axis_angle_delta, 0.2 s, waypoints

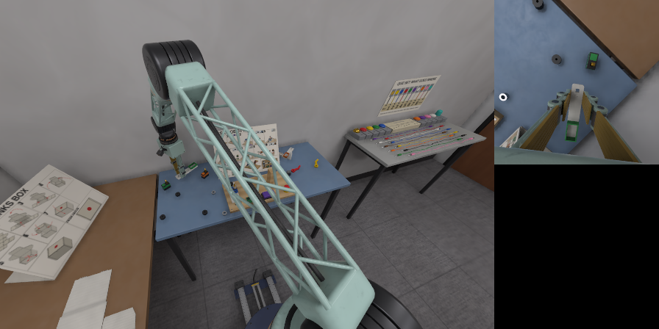R 925 328 74, 1 0 -100, 83 56 1, 30. Base. Camera 60 184 826, 71 -23 -66, -31 -95 0

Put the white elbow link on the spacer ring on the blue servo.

position: -2.2 -3.3 4.0; rotation: -0.08 0.16 -0.98 4.1; gripper: 0.0
base: 0.0 0.0 0.0
